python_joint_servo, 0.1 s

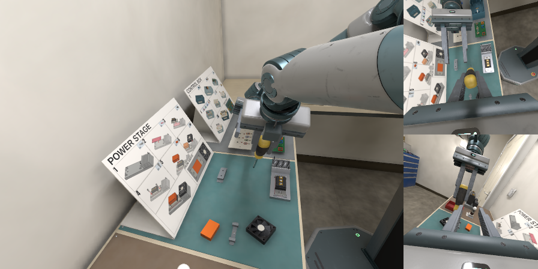R joints 32 46 -50 114 -75 25 -70, 573 -38 224, 32 94 -13, 91 -27 31, 48. L joints 101 36 -110 113 -77 46 -37, 548 35 229, 0 -50 -87, -96 26 -15, 29. Torso joints 836. Camera 679 486 556, 5 -86 -51, -99 1 -10
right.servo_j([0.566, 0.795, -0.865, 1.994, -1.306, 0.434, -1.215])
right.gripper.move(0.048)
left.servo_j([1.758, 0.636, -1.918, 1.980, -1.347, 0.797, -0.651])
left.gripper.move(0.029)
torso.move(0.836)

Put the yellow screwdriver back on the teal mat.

right.servo_j([0.565, 0.795, -0.865, 1.993, -1.305, 0.434, -1.216])
left.servo_j([1.727, 0.697, -1.925, 1.931, -1.211, 0.694, -0.253])
left.gripper.move(0.018)
